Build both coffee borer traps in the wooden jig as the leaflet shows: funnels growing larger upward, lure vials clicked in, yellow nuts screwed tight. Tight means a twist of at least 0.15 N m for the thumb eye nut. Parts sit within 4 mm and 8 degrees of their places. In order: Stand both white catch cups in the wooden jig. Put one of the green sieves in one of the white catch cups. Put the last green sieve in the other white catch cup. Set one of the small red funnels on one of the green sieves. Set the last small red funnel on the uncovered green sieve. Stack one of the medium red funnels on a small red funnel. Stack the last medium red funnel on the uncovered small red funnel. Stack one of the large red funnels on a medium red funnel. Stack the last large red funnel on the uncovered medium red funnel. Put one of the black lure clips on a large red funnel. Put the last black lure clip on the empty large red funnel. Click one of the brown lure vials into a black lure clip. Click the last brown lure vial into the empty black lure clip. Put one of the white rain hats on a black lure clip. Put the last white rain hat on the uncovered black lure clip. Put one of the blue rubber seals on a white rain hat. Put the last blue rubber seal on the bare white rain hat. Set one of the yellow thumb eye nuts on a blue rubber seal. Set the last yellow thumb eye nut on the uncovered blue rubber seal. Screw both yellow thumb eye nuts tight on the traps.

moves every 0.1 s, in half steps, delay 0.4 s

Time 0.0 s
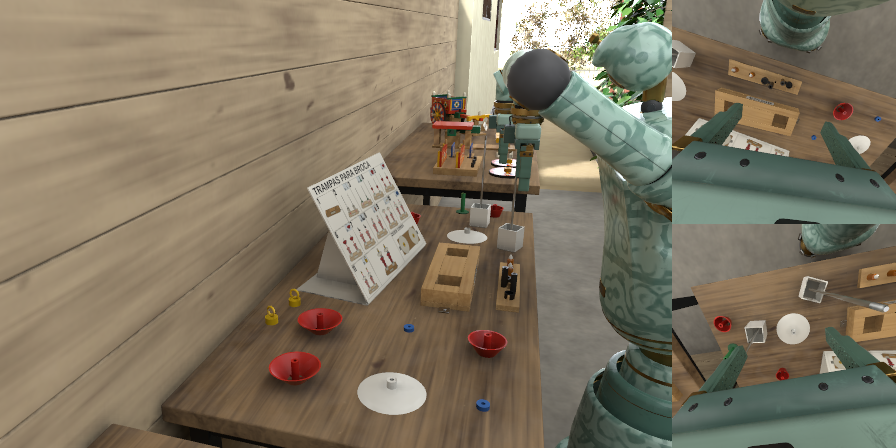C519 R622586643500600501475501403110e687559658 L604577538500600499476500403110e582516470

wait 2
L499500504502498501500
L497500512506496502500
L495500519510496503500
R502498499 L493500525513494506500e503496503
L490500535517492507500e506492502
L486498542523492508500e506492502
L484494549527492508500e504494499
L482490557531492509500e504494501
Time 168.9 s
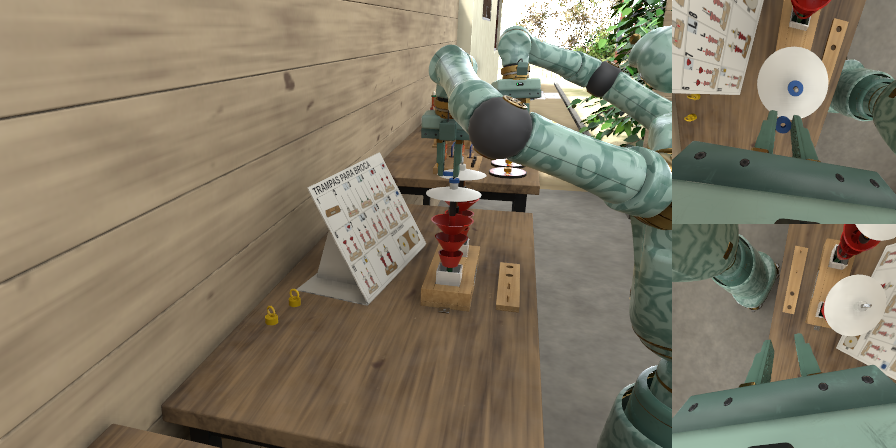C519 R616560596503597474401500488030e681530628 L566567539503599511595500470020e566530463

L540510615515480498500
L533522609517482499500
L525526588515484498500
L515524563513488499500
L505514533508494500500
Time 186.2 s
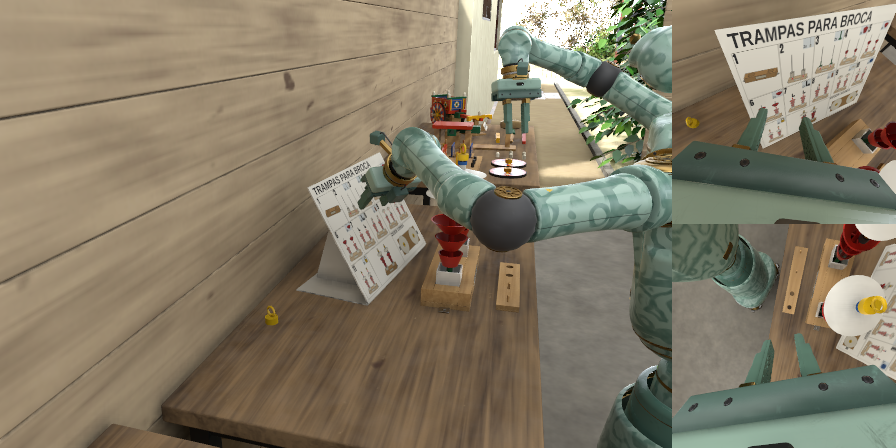C519 R616560596503597474401500488030e681530628 L518591541463568563586500551046e564565439

L410574451499460502500
L410572451500460500500
L405566452499458502500
L406558457501458502500
L421540465501466504500
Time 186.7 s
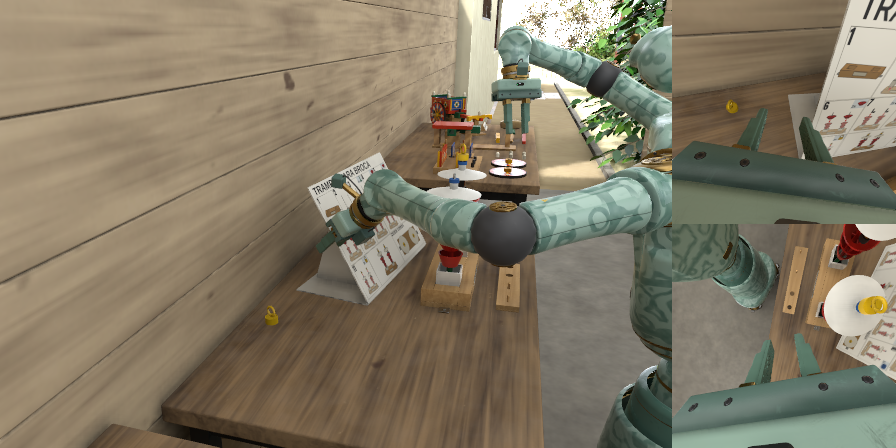C519 R616560596503597474401500488030e681530628 L494611528444568547564500577046e564571443

L441522475501474504500
L468506487
L490500497
hold
hold
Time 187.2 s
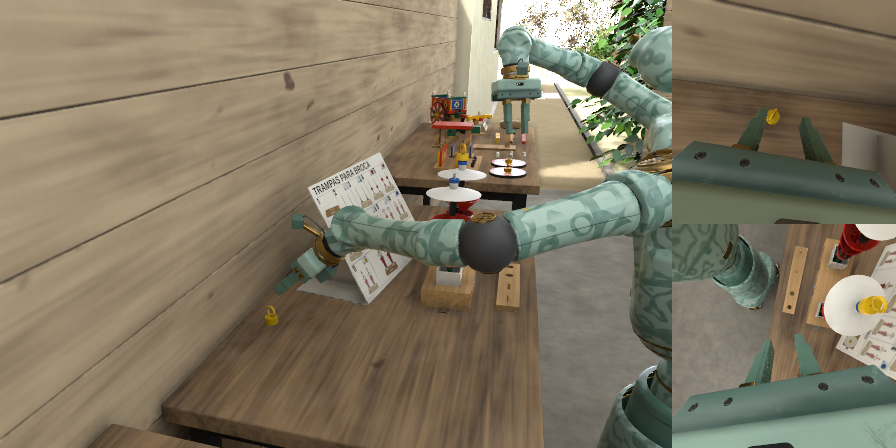C519 R616560596503597474401500488030e681530628 L471626517431567527536500593046e562578456

L501498502
hold
hold
hold
L498518506500498500500
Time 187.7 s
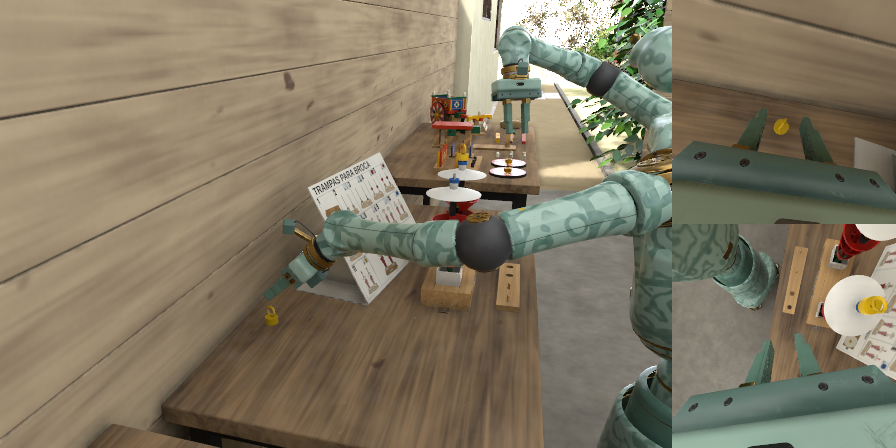C519 R616560596503597474401500488030e681530628 L468626516430567524532500595046e562579457

L495540509
L493552510
L492550506
L493540504500500500500
L496530501
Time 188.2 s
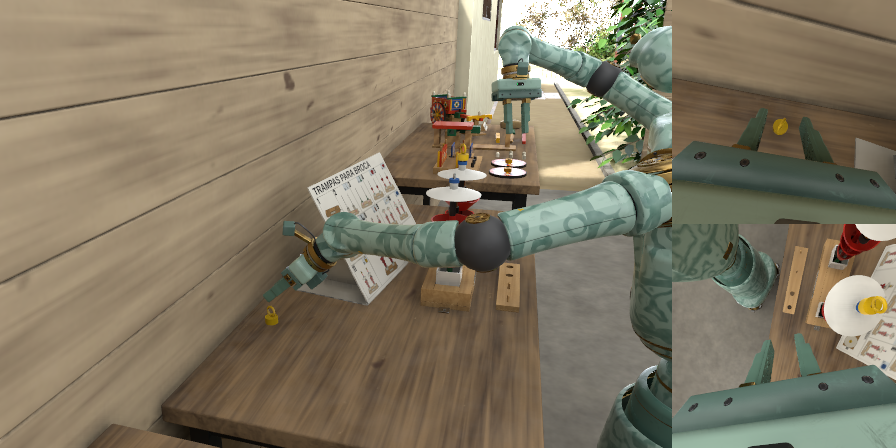C519 R616560596503597474401500488030e681530628 L468630518429567524532500595046e562581460

L498520501
L498514499
L498512501
L498512499
L500508500
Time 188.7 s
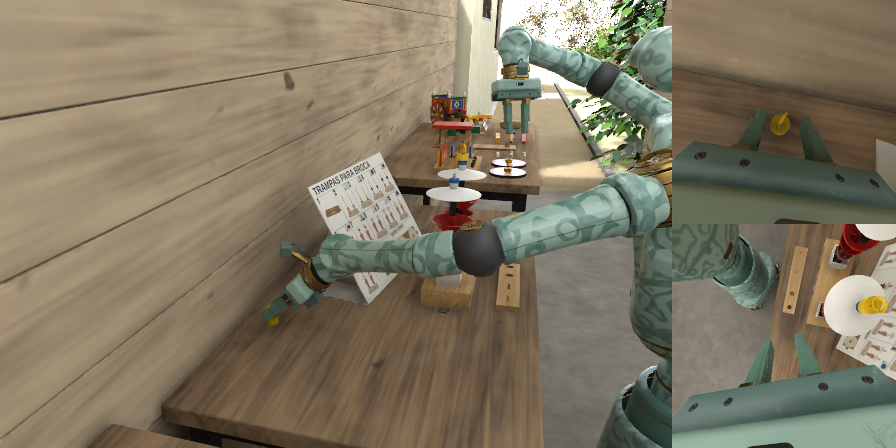C519 R616560596503597474401500488030e681530628 L466640519430567523531500595046e563585467

L500502500
hold
L500498500500500500477
hold
hold
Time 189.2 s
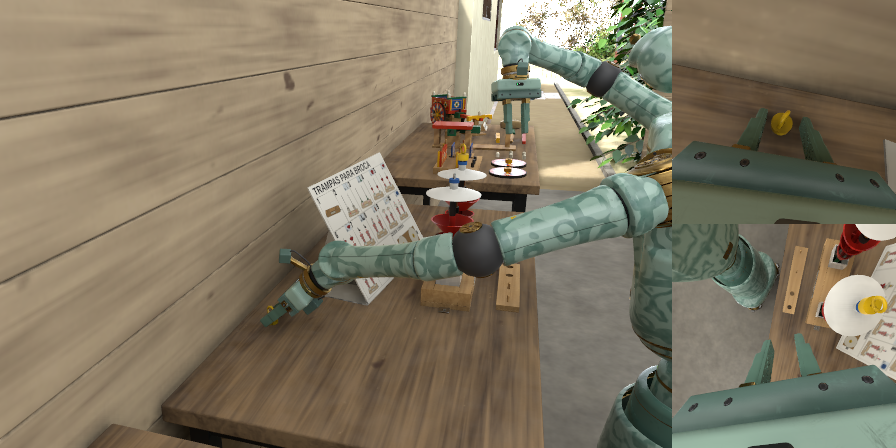C519 R616560596503597474401500488030e681530628 L465643519429567523531500595046e563587470

hold
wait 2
R488498497502494501500 L502474501
R473496494504488501516 L506452502499502498500
R454494487508484502500 L525440513498512493500
R443492482510480503500 L551440525497522489500
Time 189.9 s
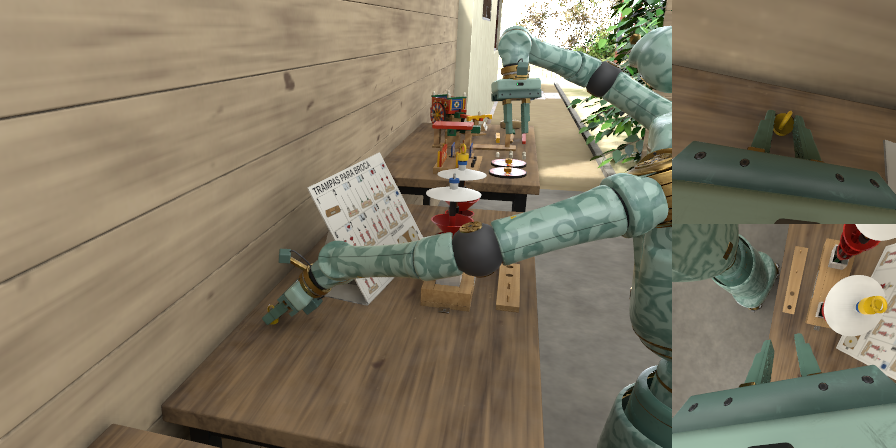C519 R616560596503597474401500488030e681530628 L465643519430567523532500595025e563587470

R434492475512474503500 L577432530494532486500
R429492472513472504500 L594424529494538486500
R427490473515472506500 L601420525493540488500
R426490475518472509500 L605418519494540490500
R431490480518472509500 L606418514496542493500e511454441
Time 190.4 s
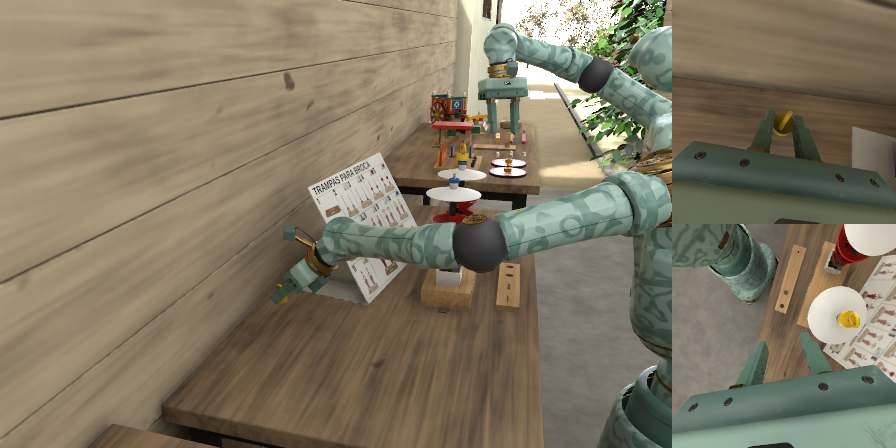C519 R604558593505598481404500472046e669525617 L475629523438572531544500590025e562579458

R437490486516474509500 L606418509498542493500
R451492490514480508500 L606420507497540495500
R464496494510486507500 L607420505499540498500
R482496499 L607418505501540498500
R494498500 L607418503502540499500
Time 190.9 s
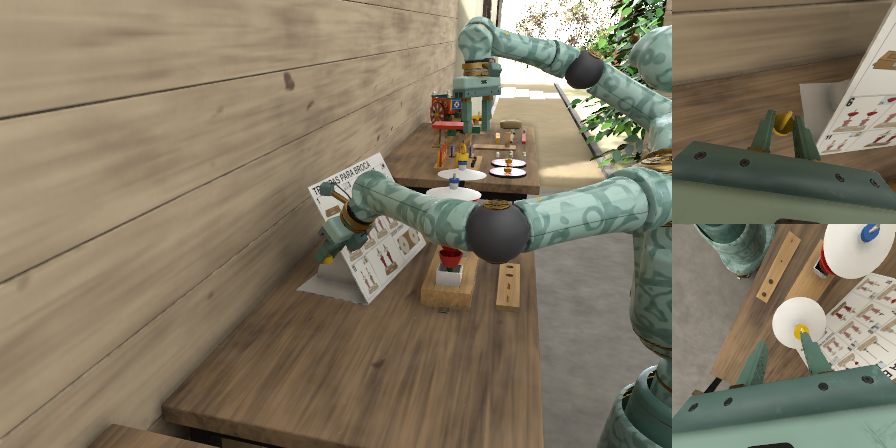C519 R586556587503600495414500450046e653522596 L501608527456577546573501568025e564567441

L609418506506540500500
L610420506508540500500
L610422508508540500500
L611424513510542501500
L612426522512542501500
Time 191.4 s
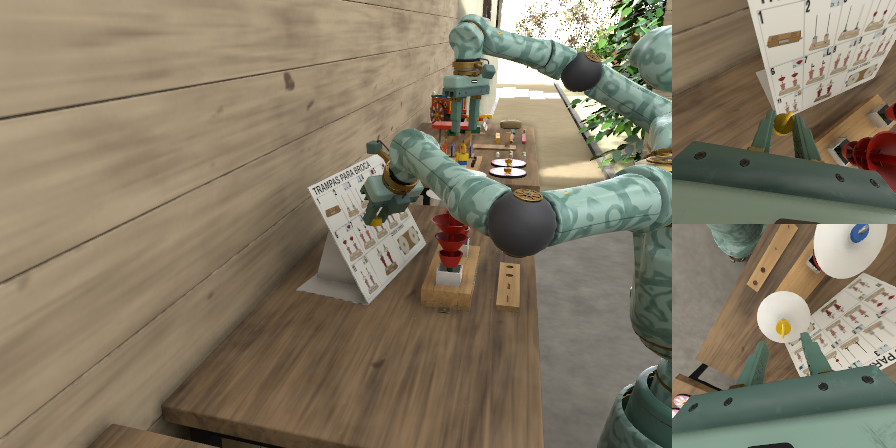C519 R581556587501600500417500444046e649522590 L529588528474577559592501539025e569561430

L608432529515540500500
L589448530513532499500
L565464527511524499500
L534480518507514498500
L512492508
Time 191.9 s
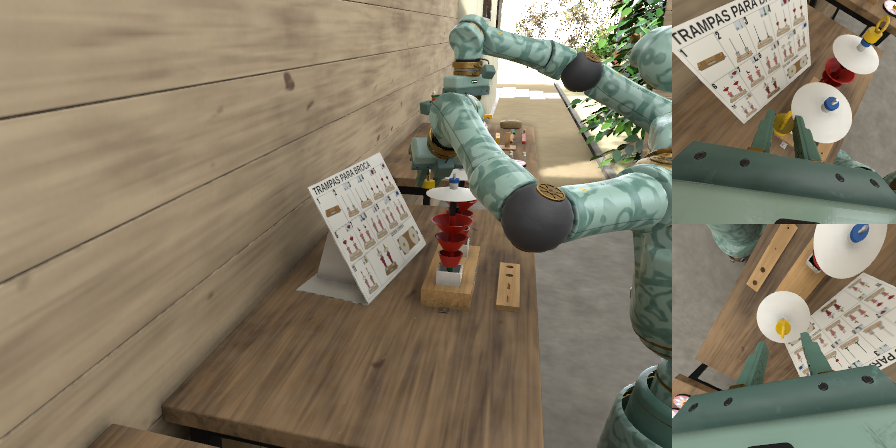C519 R581556587500600500417500444046e649522590 L557569532496571571600501505025e571558427

hold
hold
hold
hold
hold
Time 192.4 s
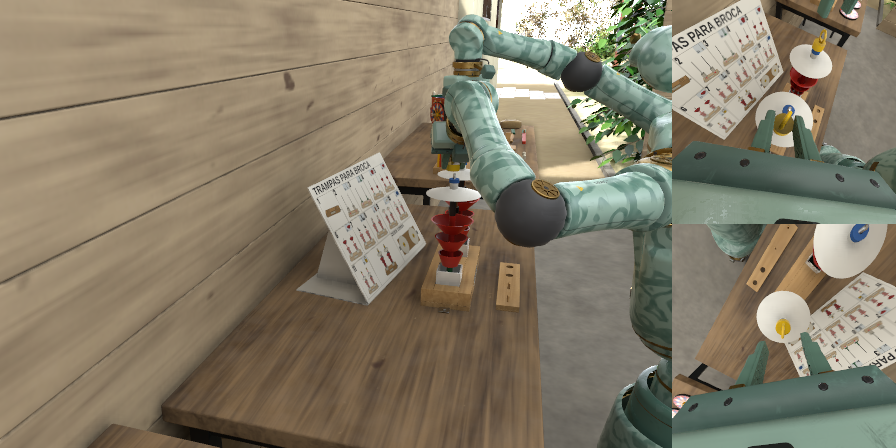C519 R581556587500600500417500444046e649522590 L566565536505567574600500494025e569557429

R502518501 L509500519e493494510
R504538501499498502500 L516504538
R505550504 L516506546
R503550503 L514506539
R502546501 L510506522
R502540501 L506508508
R502534499 L501510502
R501526498 L502512501
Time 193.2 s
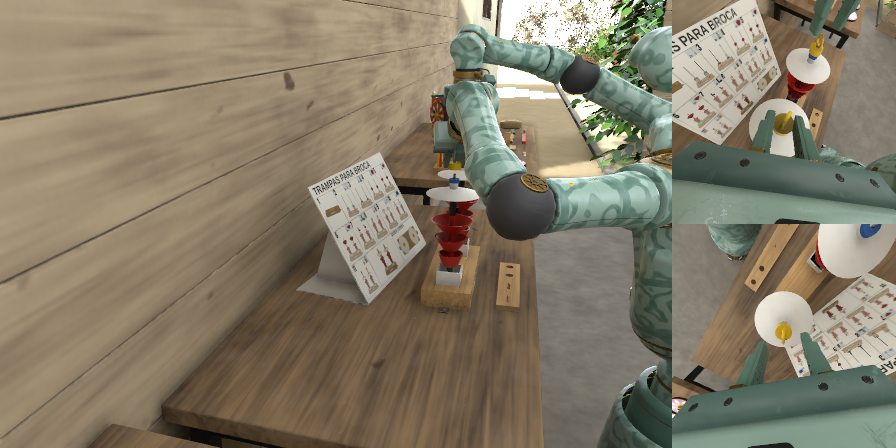C519 R581564587499600500417499444046e651526598 L568566543505567574600500494025e566556436

R501514498 L501510498
L501510498
hold
hold
hold
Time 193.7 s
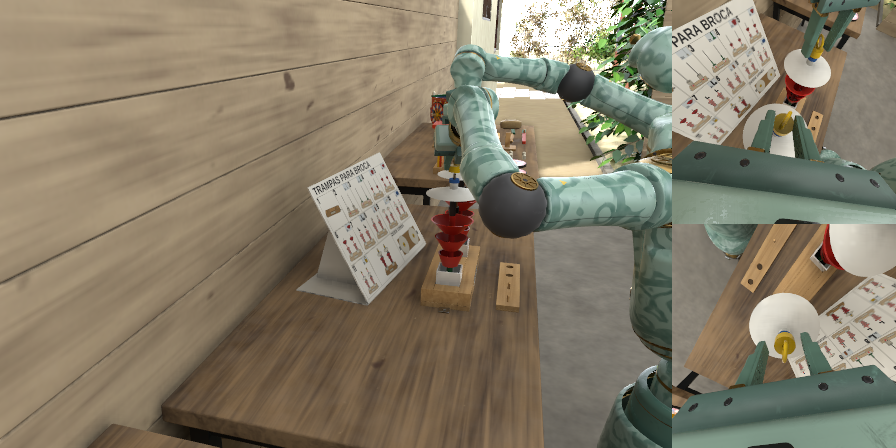C519 R581573587499600500417499444046e651530602 L569569545505567574600500494025e566557436

R502500501500500500477
hold
hold
hold
hold
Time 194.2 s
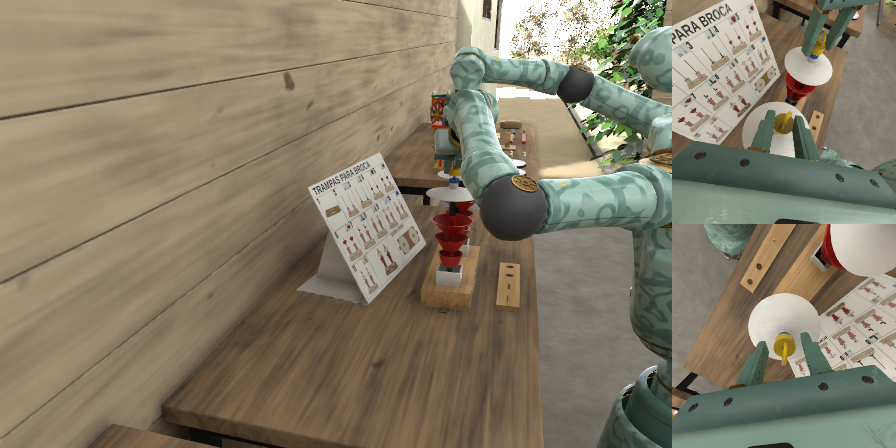C519 R581573587499600500417499444038e651530602 L569570545505567574600500494025e566558436

hold
R501500498 L502504501
L502508501
hold
L501502498
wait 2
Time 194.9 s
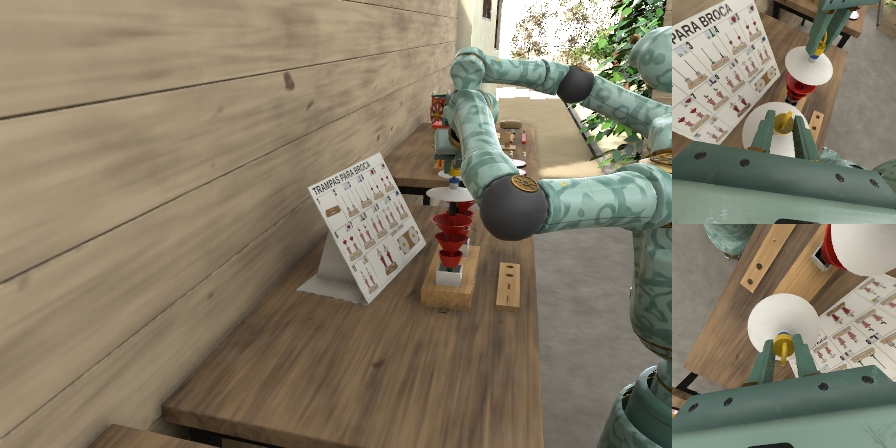C519 R581573587499600500417499444026e651530602 L569571545505567574600500494025e566558436

hold
L502500501
L502502501
hold
hold
L500500500
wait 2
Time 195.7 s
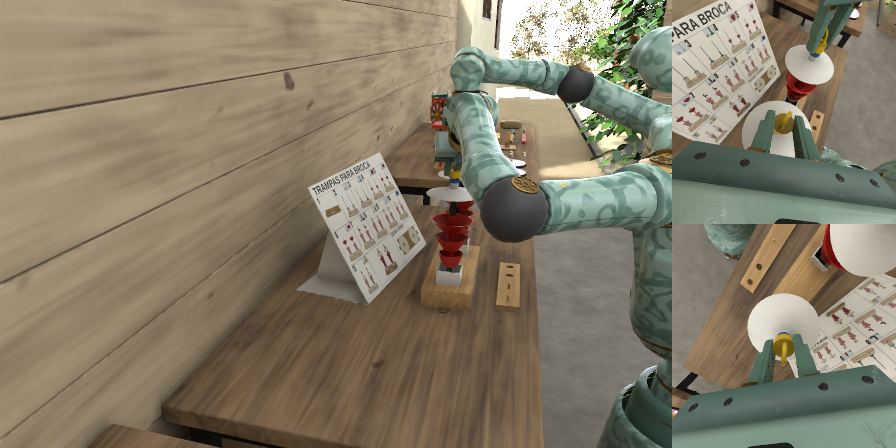C519 R581573587499600500417499444026e651530602 L569571545505567574600500494025e566558436

hold
hold
hold
hold
hold
L500498500500500500515
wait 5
L501486482
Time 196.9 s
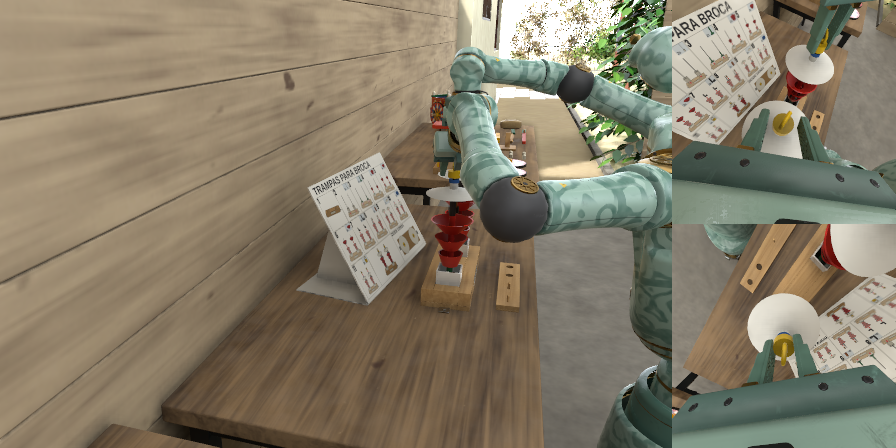C519 R581573587500600500417499444026e651530602 L569571545505567574600500494040e566558436

L500470463
L500456450
L502454449
L513458456496496501500
L530462467487490501505
L555462482476474497500
L573462494466456495500
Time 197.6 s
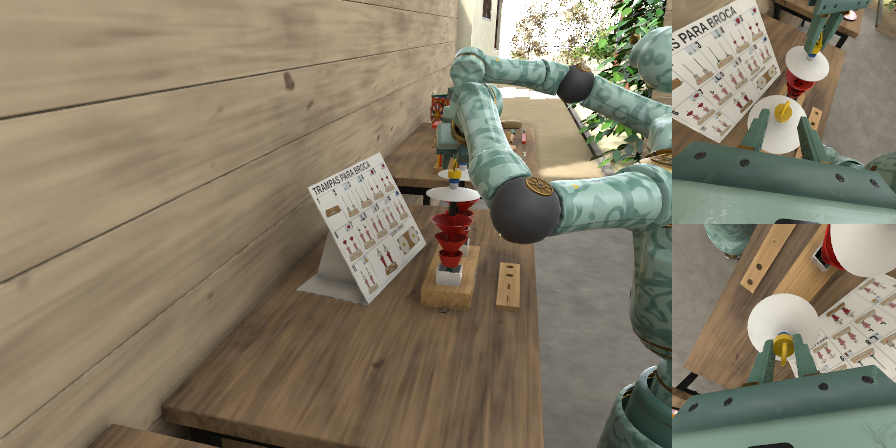C519 R581573587500600500417500444026e651530602 L569564536504567574600500494040e569556429

L574466502462444493500
L565472506463440492500
L554476509468438489500
L545478511471438485500
L536482512476436483500
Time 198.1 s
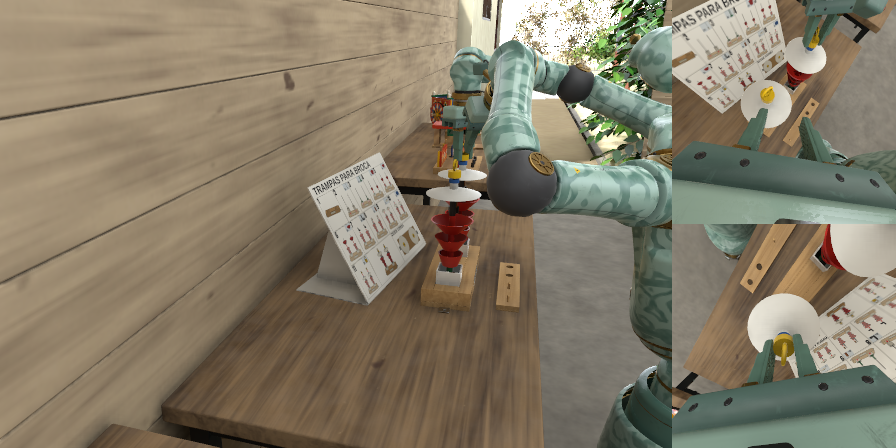C519 R581573587500600500417500444026e651530602 L582554531488582556597499523045e566543440

L528484512478436481500
L520488512483436481500
L513490512487434482500
L507492512488434482500
L503494511493434481500
